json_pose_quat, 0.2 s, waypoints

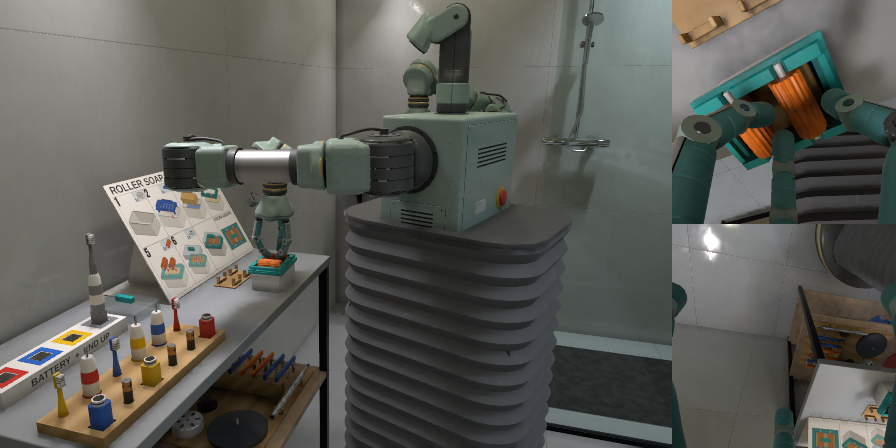R 289 -349 273, 0 0 -100, 0 100 0, 142, tips 0 -82 147, 71 41 147, -71 41 147. L 422 112 82, 3 1 -100, 44 -90 0, 30, tips 0 39 147, 15 -8 147, -12 -7 147. Base. Camera -430 970 475, 59 -77 -26, -79 -61 0
{"right": {"position": [0.289, -0.349, 0.273], "rotation": [0.001, 0.000, -1.000, 0.000], "gripper": 0.142, "thumb": [0.000, -0.082, 0.147], "index": [0.071, 0.041, 0.147], "middle": [-0.071, 0.041, 0.147]}, "left": {"position": [0.422, 0.112, 0.082], "rotation": [0.002, -0.975, -0.223, -0.015], "gripper": 0.030, "thumb": [0.000, 0.039, 0.147], "index": [0.015, -0.008, 0.147], "middle": [-0.012, -0.007, 0.147]}, "base": [0.000, 0.000, 0.000]}

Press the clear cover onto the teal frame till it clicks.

{"right": {"rotation": [0.001, 0.000, -1.000, 0.001]}, "left": {"position": [0.423, 0.112, 0.092], "gripper": 0.055, "thumb": [0.000, 0.040, 0.147], "index": [0.028, -0.015, 0.147], "middle": [-0.028, -0.017, 0.146]}}
